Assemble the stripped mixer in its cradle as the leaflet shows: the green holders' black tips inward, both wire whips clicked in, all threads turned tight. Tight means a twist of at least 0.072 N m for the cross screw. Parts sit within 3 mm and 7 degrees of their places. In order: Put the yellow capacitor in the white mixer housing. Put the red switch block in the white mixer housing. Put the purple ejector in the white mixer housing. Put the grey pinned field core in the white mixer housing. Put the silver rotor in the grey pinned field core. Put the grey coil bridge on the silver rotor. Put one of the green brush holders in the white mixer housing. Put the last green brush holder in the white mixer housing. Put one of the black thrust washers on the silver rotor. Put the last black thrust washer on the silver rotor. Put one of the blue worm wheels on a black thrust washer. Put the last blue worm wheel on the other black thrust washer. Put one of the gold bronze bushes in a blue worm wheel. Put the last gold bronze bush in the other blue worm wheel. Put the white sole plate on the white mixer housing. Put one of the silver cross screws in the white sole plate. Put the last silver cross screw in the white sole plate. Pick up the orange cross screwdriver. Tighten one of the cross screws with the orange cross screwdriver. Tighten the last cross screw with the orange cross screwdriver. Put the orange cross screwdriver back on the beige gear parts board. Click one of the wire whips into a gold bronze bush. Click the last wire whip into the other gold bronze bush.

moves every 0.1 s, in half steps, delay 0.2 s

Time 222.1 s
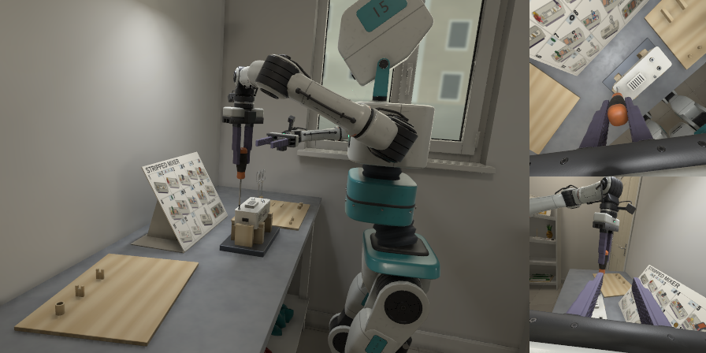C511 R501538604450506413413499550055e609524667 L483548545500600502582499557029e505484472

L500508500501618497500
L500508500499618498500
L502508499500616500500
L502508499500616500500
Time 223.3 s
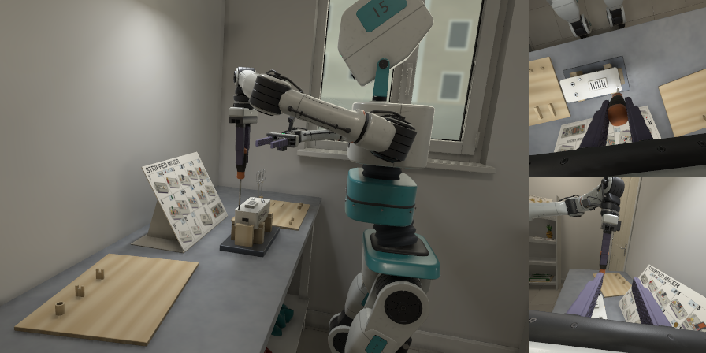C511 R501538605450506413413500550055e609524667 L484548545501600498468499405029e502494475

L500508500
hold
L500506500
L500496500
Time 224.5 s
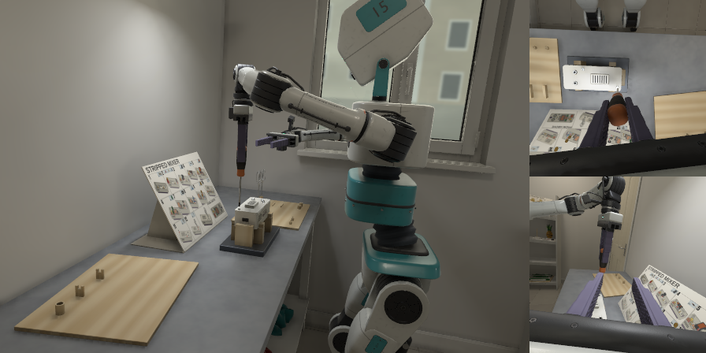C511 R501538605450506413413499550055e609524667 L483546545501600499505499400029e503491475

L500500500500386500500
L498498501502386499500
L498498501502386499500
L497500499500386500500
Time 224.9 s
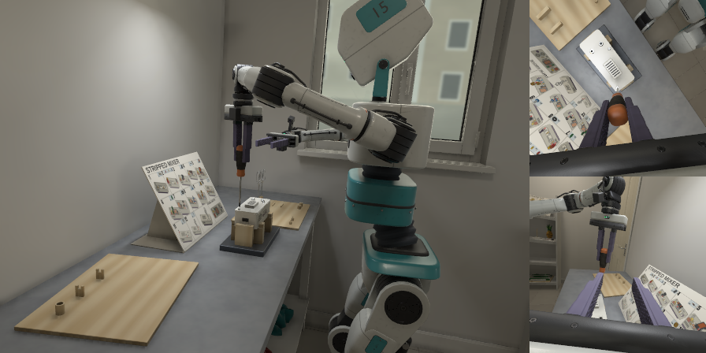C511 R501538605451506413413500550055e609524667 L483546545502600500579498439029e504488474

L499500498500386500500e509476495
L500500500500384500500
L500498500500384500500
L500500500500386500500
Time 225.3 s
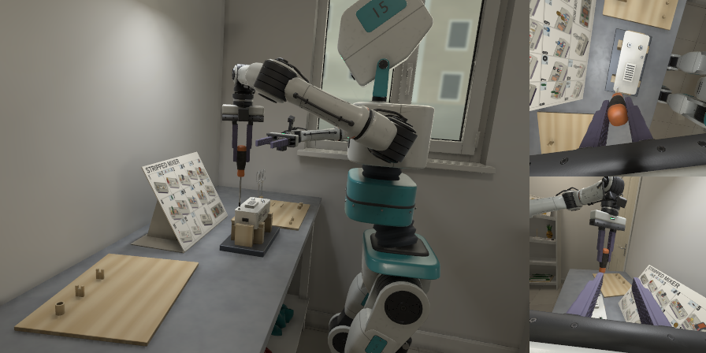C511 R501538605450506413413499550055e609524667 L483546545501600502598499521029e505485473

L500500500500386500500
L501498497500386500500e514472504
L501498497500386500500
L502500499500386500500
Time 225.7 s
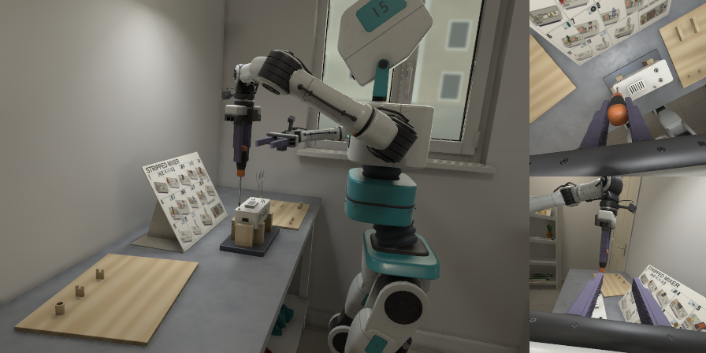C511 R501538605450506413413500550055e609524667 L483546545499600502546498589029e507480472

L500500500499386498500
L500498500499386498500
L502500499500394500500e518472515
L502510499498434501500
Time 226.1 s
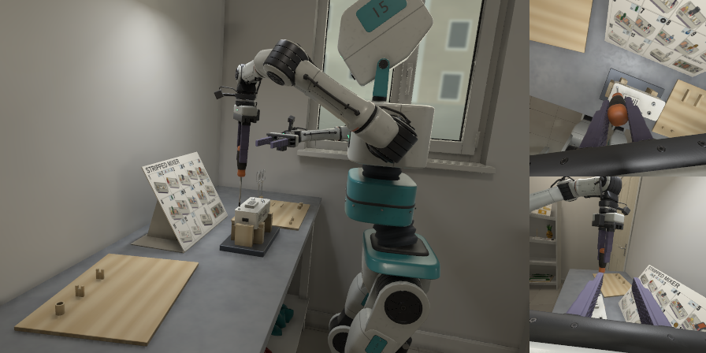C511 R501538604450506413413500550055e609524667 L483546545498600501462498593029e510475474

L502520499498484501500
L498516501500542500500
L497506499502588499500
L497506499502608499500
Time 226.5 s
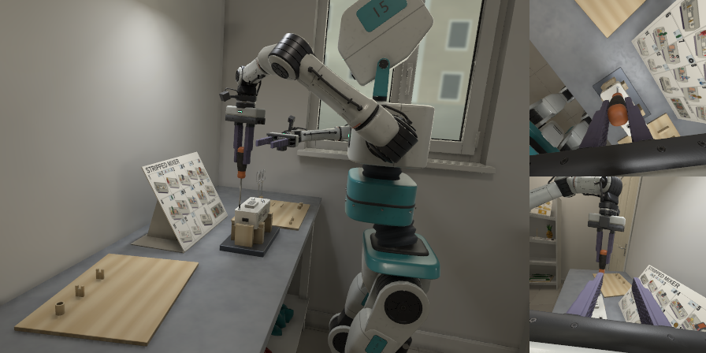C511 R501538605450506413413500550055e609524667 L484548545498600499423499564029e512472476

L498506501500612500500
L498506501500612500500
L498508501500610500500
L498508501502610499500e489522493
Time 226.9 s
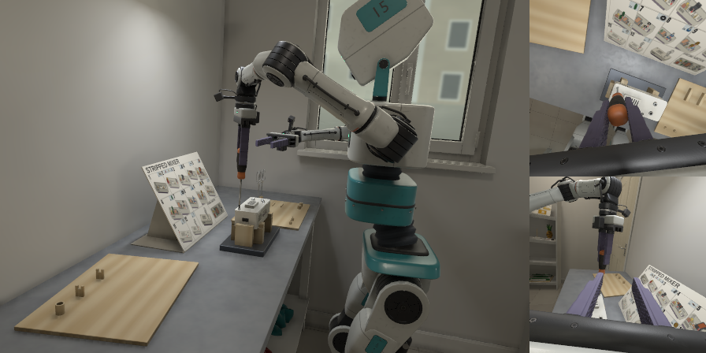C511 R501538604450506413413499550055e609524667 L483548545498600501485499599029e509477474

L498508501502612499500
L499508503502612499500
L501508502502604499500
L500508500502566499500
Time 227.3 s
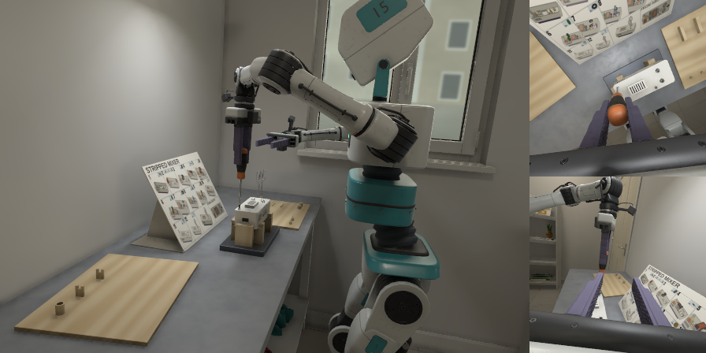C511 R501538604450506413413499550055e609524667 L483548545499600502563499578029e507481472

L500508500502526499500
hold
hold
L501506502499494498500
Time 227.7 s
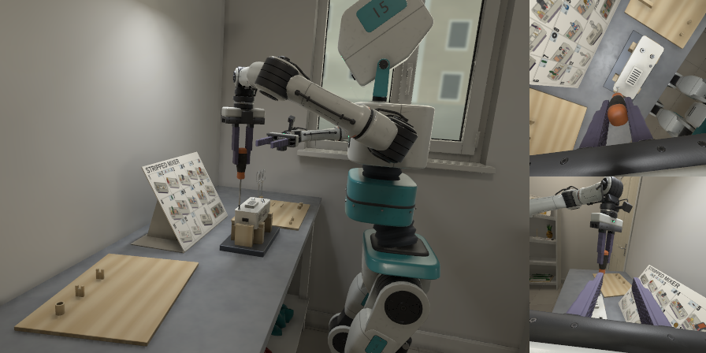C511 R501538604450506413413499550055e609524667 L483548545500600502592499540029e505484472

L501502502500486500500
L500484500502488499500
L501466502502488499500
L511460515500462500500
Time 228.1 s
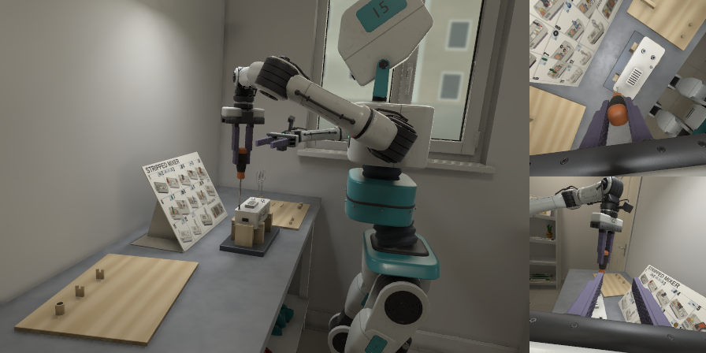C511 R501538605450506413413500550055e609524667 L483548545500600501590499544029e505484473

L526468528500430500500
L531480536500406500500e520462531
L534490540500396500500
L536494541500392500500
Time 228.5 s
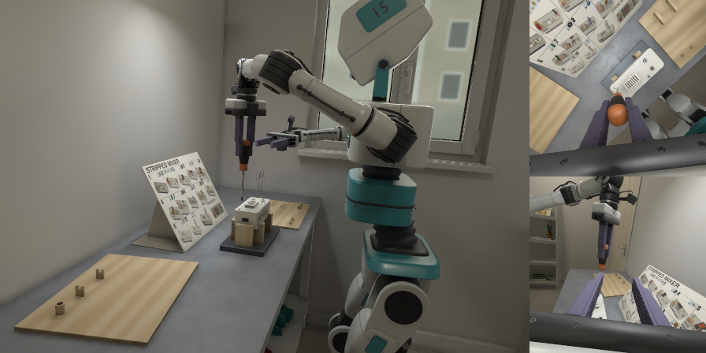C511 R501538605450506413413500550055e609524667 L486541548500600502572499569029e508480475

L536496541500390500500
L536498541500390500500
L536496541500390500500
L534496540500394500500
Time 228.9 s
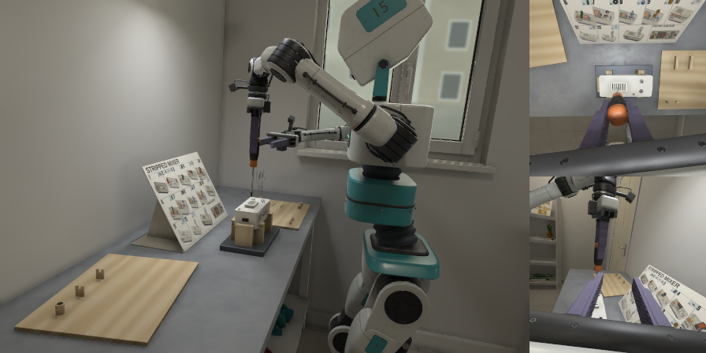C511 R501538605451506413413500550055e609524667 L493539557498600501500499600029e513472483

L533496538500400500500e535474543
L526498529502420499500e530478535
L517498520502446499500
L507498508500472500500
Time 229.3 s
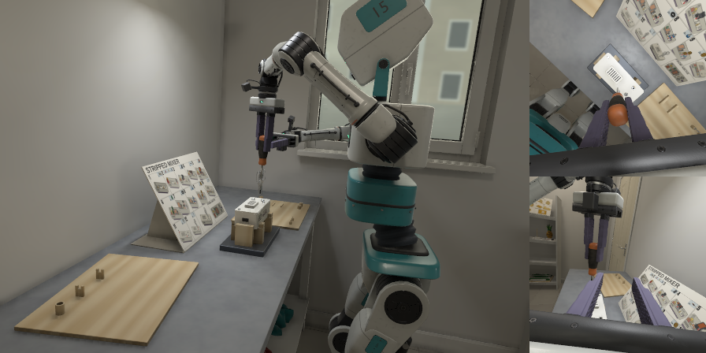C511 R501538605451506413413500550055e609524667 L501539566498600499428499569029e520467493

L503500501
hold
hold
L502514499
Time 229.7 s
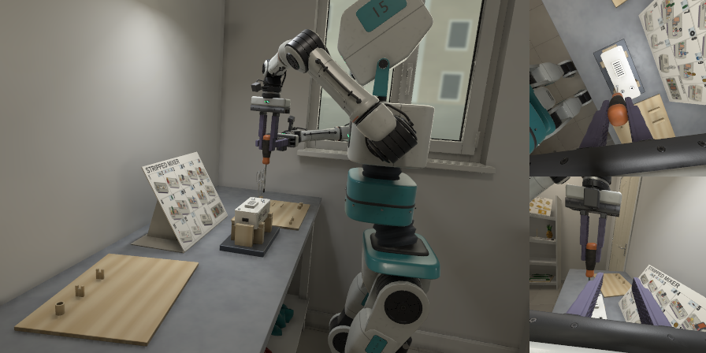C511 R501538605451506413413500550055e609524667 L503539569498600499413499549029e523465497

L502528499502500499500
L502532499
L502528499
L500526500
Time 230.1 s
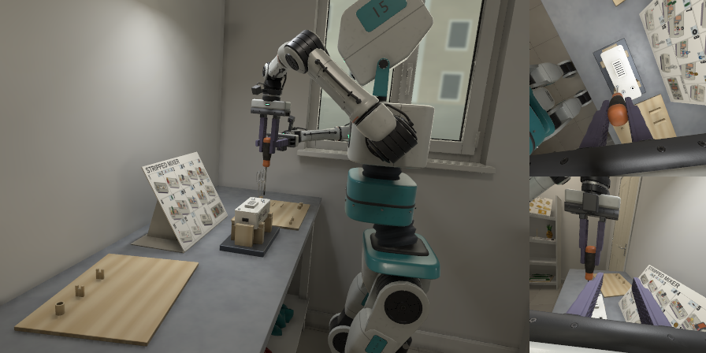C511 R501538605450506413413500550055e609524667 L504542569498600499413498549029e522465496

L500524500500508500500
L498514501500548500500
L500508500500590500500
L498508501500608500500
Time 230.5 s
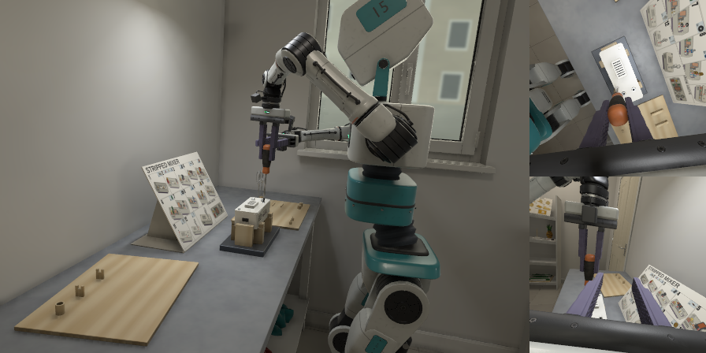C511 R501538605450506413413499550055e609524667 L504547568498600500414499551029e521467496

L498506501500612500500
L498506501502612499500
L498506501502612499500
L499506503502612499500
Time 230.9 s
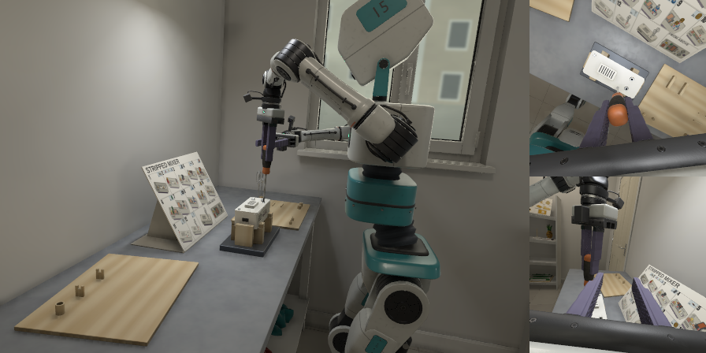C511 R501538604450506413413499550055e609524667 L504547568498600501471499596029e516472494

L499506503502612499500
L501506502502612499500
L501506502502614499500e486524496
L501506502502614499500
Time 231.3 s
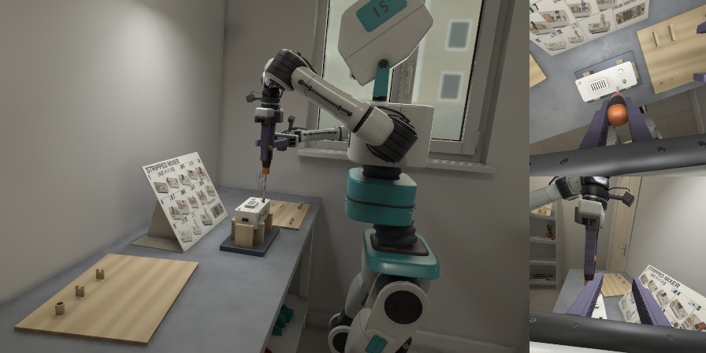C511 R501538604450506413413499550055e609524667 L503547568499600502552499585029e511478493

L501508502502612499500
L501508502501612497500
L501506502501612497500
L503508501501612497500
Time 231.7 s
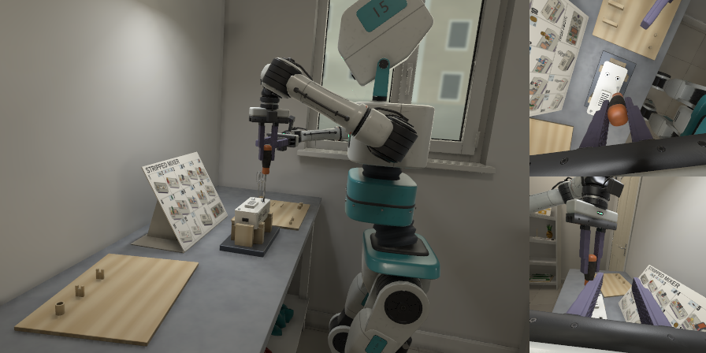C511 R501538604450506413413499550055e609524667 L504547569500600502599500517029e509483493

L503508501501612497500
L503508501499612498500
L503508501499614498500e496516508
L503508501499614498500e497514505
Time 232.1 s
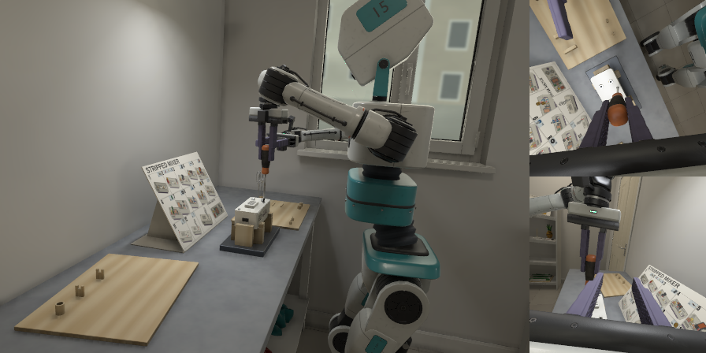C511 R501538604450506413413499550055e609524667 L503547569501600501578499438029e507488494

L502506499499612498500
L502508499499612498500
L502508499499612498500
L501508497499612498500
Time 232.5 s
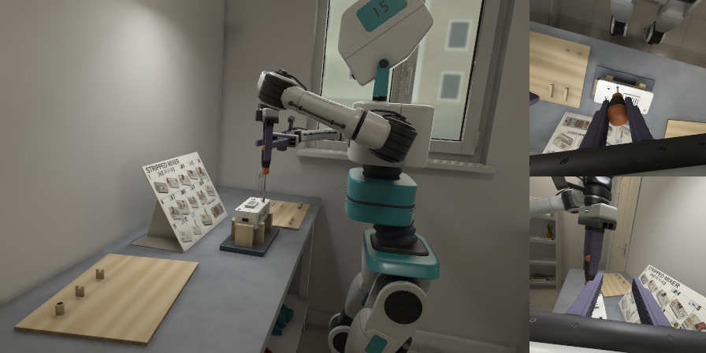C511 R501538604450506413413500550055e609524667 L504547569501600499505499400029e507491495

L501508497499606498500
L501506497499566498500
L502506499499524498500
hold
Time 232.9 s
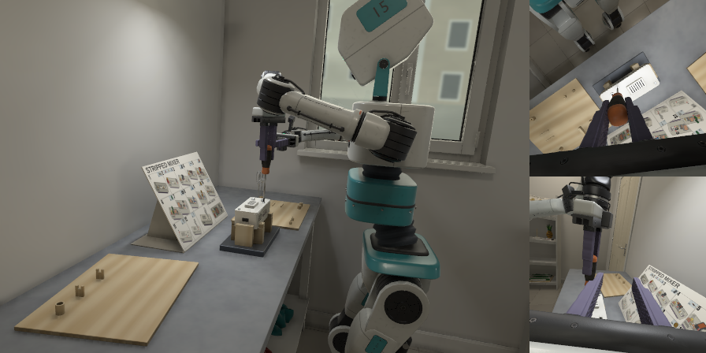C511 R501538604450506413413499550055e609524667 L504547569500600498430499429029e506494496

hold
L501496502
L501486504499492498500
L501484504499452498500
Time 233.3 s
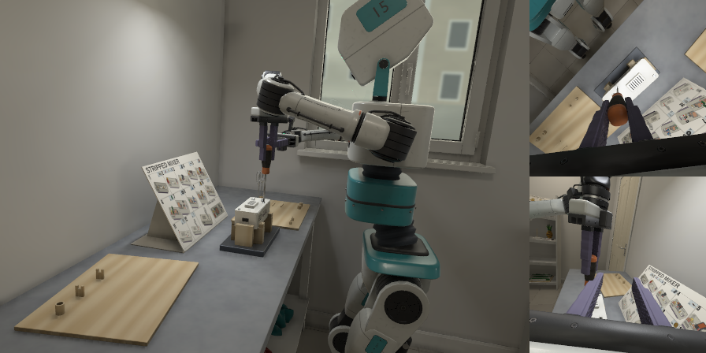C511 R501538604450506413413499550055e609524667 L504547569500600498423499436029e506494496

L501492502500408500500
L498498501500390500500
L496500501500386500500e504482494
L496500501500386500500
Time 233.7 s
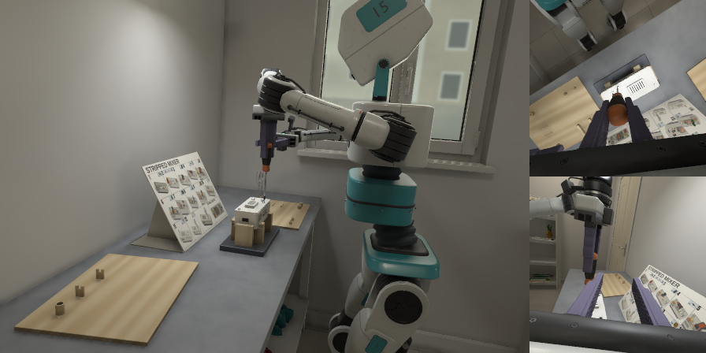C511 R501538605450506413413500550055e609524667 L504545569501600498450499413029e507493497

L498498501500386500500
L499500498500386500500
L497500499500386500500
L497500499500386500500
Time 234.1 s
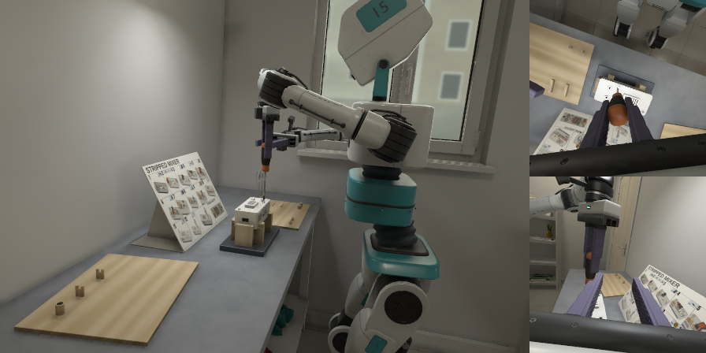C511 R501538605450506413413500550055e609524667 L503545570502600499534499406029e507489496

L497498499500384500500
L499498498502386499500e507474489
L499500498500386500500
L499500498500386500500
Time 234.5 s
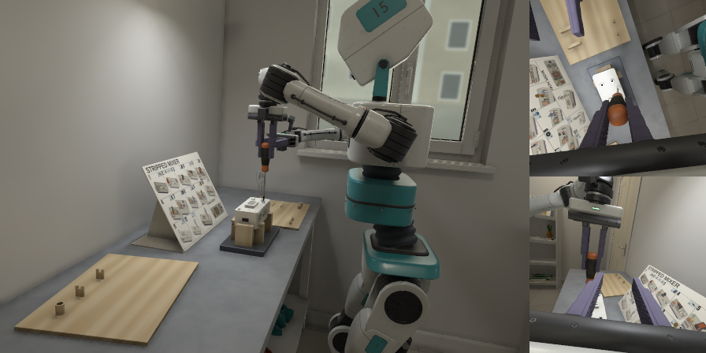C511 R501538605450506413413500550055e609524667 L503545569502600501594499465029e508486494

L501500497500386500500
L501498497500386500500
L501498497500386500500
L501500497499386498500
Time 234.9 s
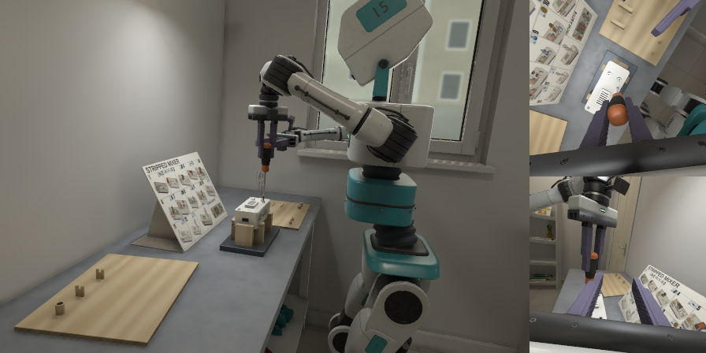C511 R501538605450506413413500550055e609524667 L503545569500600502587499549029e510480492

L502500499500386500500e520470504
L502498499500386500500
L504498499500386500500
L503500501500386500500
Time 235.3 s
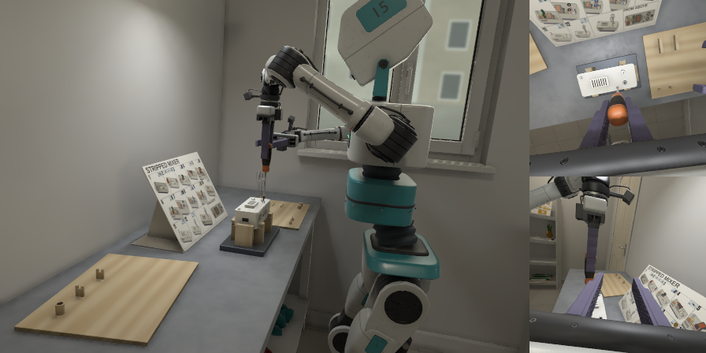C511 R501538605451506413413500550055e609524667 L503545568499600502519498598029e514475493

L503502501500394500500
L500510500499434498500
L500520500499484498500
L498516501500544500500
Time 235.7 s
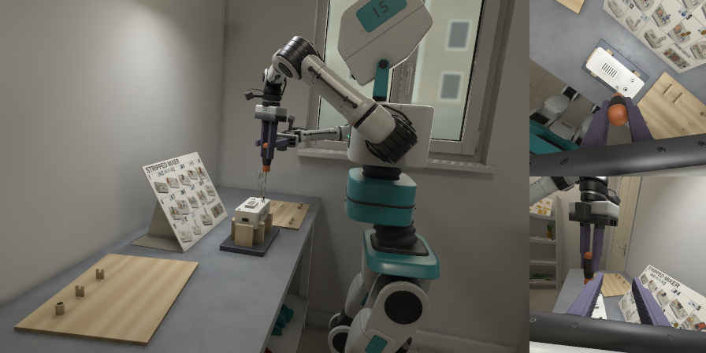C511 R501538605451506413413500550055e609524667 L504545568498600501439498579029e518469494

L500506500501592502500e482518491
L497506499500612500500
L496506499500616500500
L496506499502616499500
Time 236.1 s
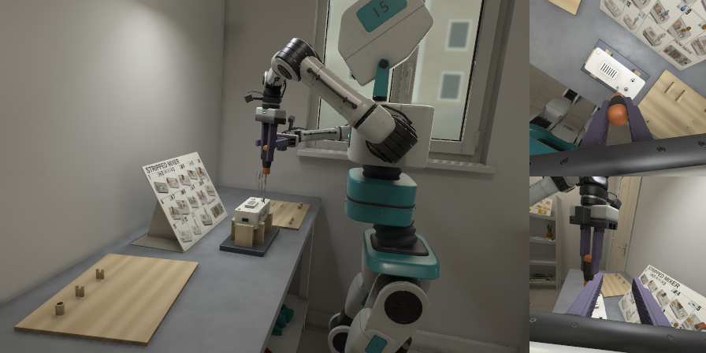C511 R501538604450506413413499550055e609524667 L504547568498600501460499592029e517471494

L496506501502616499500
L497506503503616501500
L497506503503618501500e486522496
L497506503503618501500
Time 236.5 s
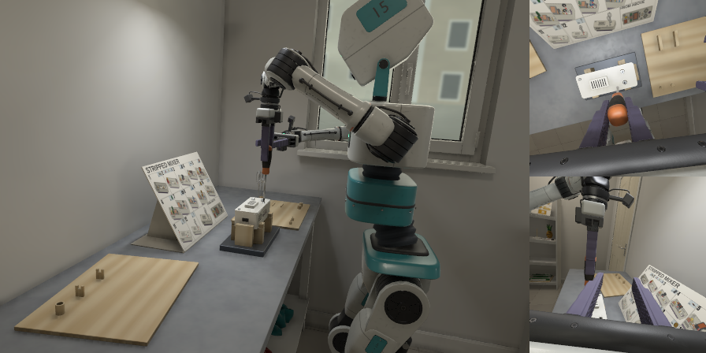C511 R501538604450506413413499550055e609524667 L503547568500600502544499590029e512478493

L497506505503616501500
L497506505502616499500
L499506504502616499500
L499506504503616501500
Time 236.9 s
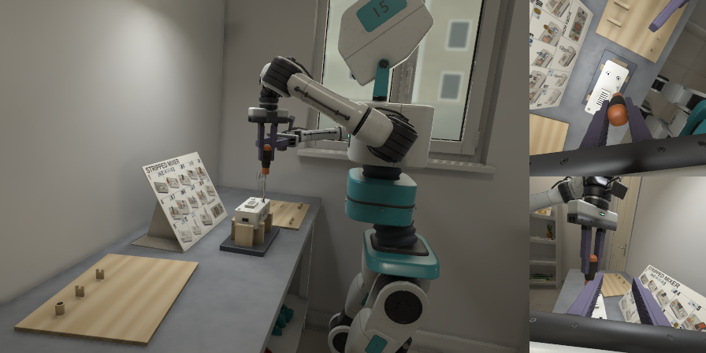C511 R501538604450506413413499550055e609524667 L503547569501600501597499524029e509483493

L501506504503616501500
L501506504502616499500
L501506504502618499500
L501506502502618499500
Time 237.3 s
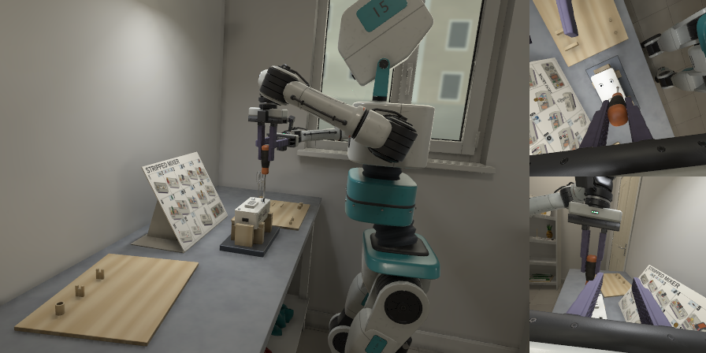C511 R501538604450506413413499550055e609524667 L503547569502600500581498442029e508488495

L501506502502616499500
L503506501501616497500
L503506501501616497500e497512503
L503508501502616499500
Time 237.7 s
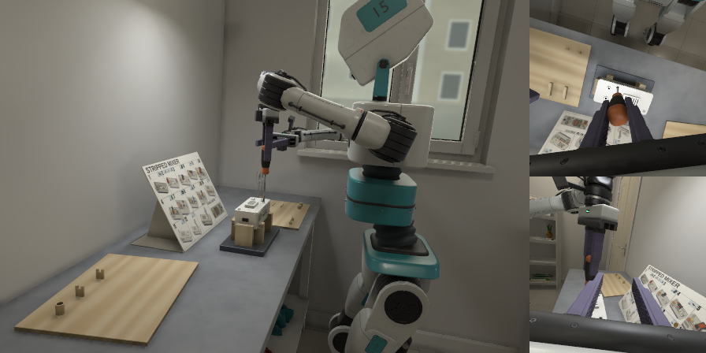C511 R501538604450506413413499550055e609524667 L504547569501600498518498402029e507492496

L502508499502610499500
L502506499501570497500
hold
hold
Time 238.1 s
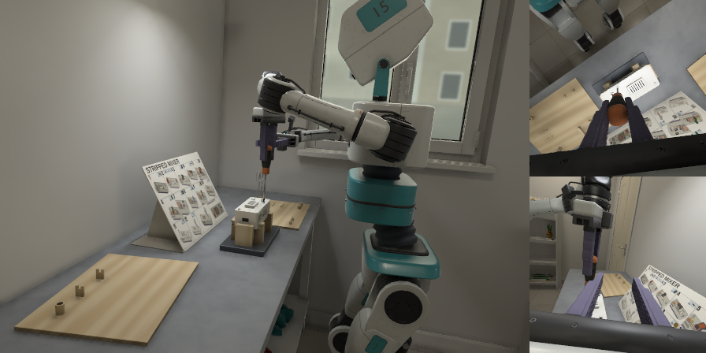C511 R501538604450506413413499550055e609524667 L504547569500600498431498428029e506494497

hold
L501496502
L501486502501494497500
L501484502502454499500
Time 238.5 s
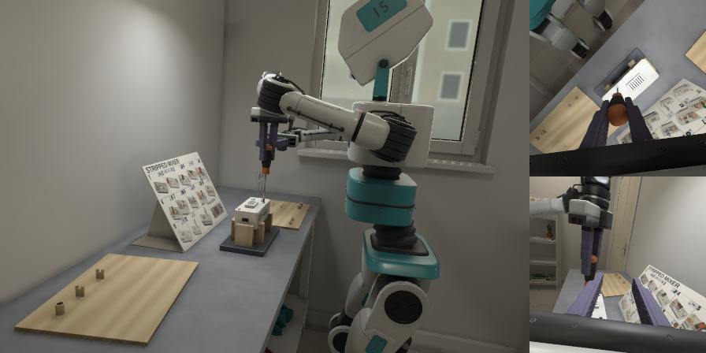C511 R501538604450506413413499550055e609524667 L504547569500600498424498436029e506494497

L499492503500410500500
L497498503500390500500
L496500501500386500500
L496500499500386500500e504482494
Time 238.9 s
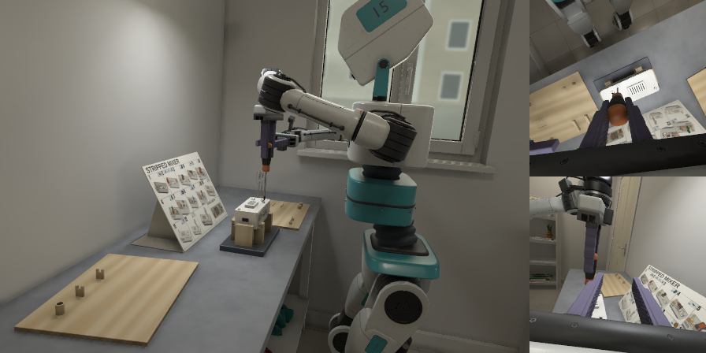C511 R501538604450506413413500550055e609524667 L504545570501600498460499409029e507492497

L496500499499386498500
L496498499499386498500
L497498499500386500500
L497500497500386500500
